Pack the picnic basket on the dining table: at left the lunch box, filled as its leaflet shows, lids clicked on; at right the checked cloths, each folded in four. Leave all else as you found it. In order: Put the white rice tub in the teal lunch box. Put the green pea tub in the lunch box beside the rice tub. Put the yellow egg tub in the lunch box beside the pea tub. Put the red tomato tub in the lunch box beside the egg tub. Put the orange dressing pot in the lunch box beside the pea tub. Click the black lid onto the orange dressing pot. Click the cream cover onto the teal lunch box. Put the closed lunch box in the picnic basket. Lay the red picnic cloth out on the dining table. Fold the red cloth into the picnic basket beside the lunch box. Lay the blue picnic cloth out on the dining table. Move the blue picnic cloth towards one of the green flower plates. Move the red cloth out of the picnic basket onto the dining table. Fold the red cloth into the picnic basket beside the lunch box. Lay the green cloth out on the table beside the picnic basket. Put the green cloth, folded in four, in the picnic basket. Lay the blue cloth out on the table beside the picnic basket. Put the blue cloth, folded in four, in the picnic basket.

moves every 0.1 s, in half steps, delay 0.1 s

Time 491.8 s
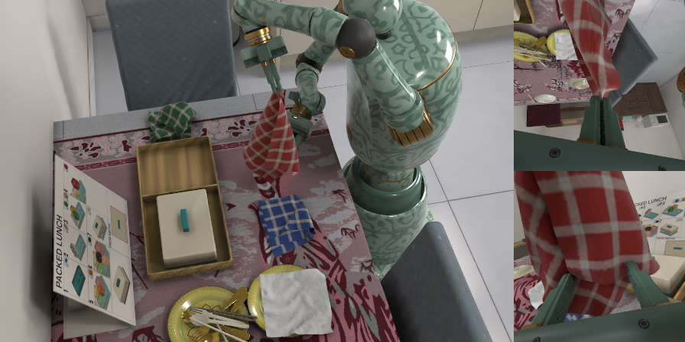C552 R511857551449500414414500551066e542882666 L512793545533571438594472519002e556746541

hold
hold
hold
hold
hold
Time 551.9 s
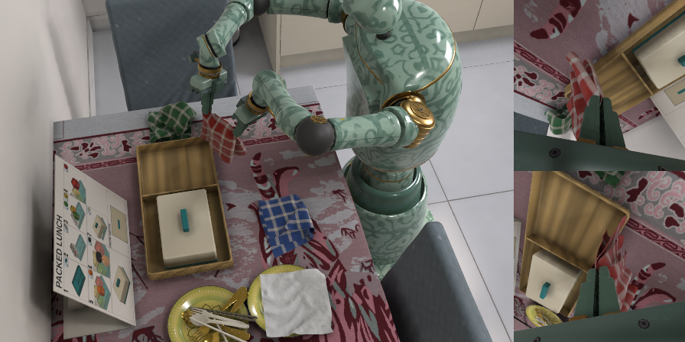C552 R458857586484595473564531570003e497814666 L480857564455589501435469431003e534784500

R471496500485530513500 L446496474487528514500
R469496500485530513500 L447498472487528514500
R467498499485528513500 L444496474485528513500
R465498499485526513500 L442498475485526513500
R464498498487524514500 L441498477485524513500
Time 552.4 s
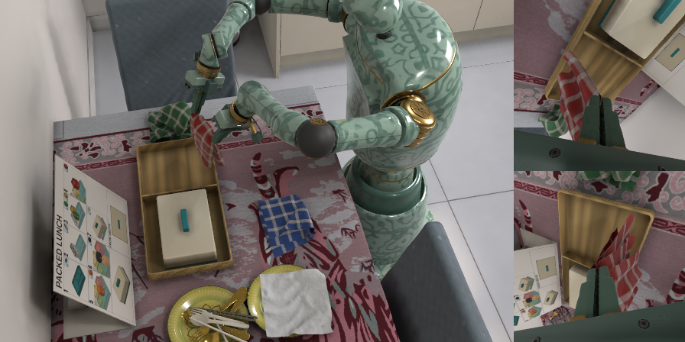C552 R449856585465587467575548546003e498817669 L465856557445584503425453454003e534786499

R460498498487522514500 L441500477486522516500
R456500495486520516500 L439500477486518516500
R454500494486518516500 L437500478486516516500
R450500494488514516500 L437500480488514516500
R447500491488512516500 L435500480488510516500
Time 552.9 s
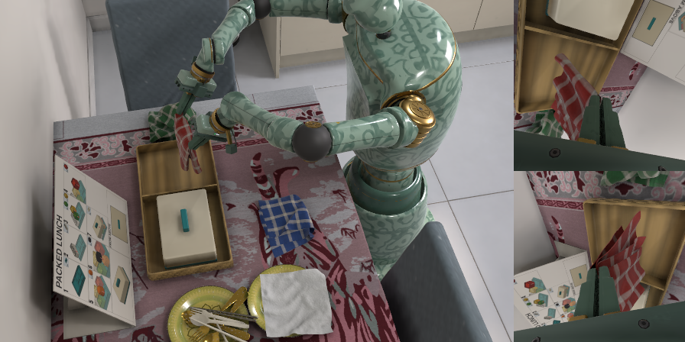C552 R437856584448578464574562527003e498821668 L447856552435576504426438474003e531790500

R447502491490510516500 L435502480488508516500
R445502490490510516500 L436502482488506516500
R447502491490508516500 L440502483491506514500
R448500493493506515500 L442502484493504513500
R450500494495504513500 L446502484495502513500
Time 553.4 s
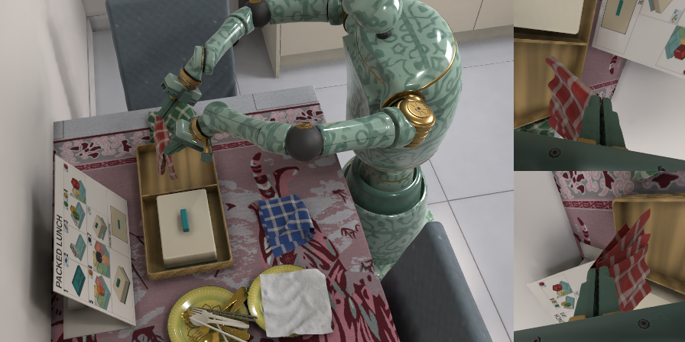C552 R423857581436567462567573516003e498825662 L430857548426567503433427485003e527797506

R450502494495504513500 L448502485495502513500
R450502494498504512500 L450502485496500511500
R454502494498504512500 L454502486496500509500
R458500495498502510500 L459502489498498510500
R464500496498502508500 L465500491498498508500
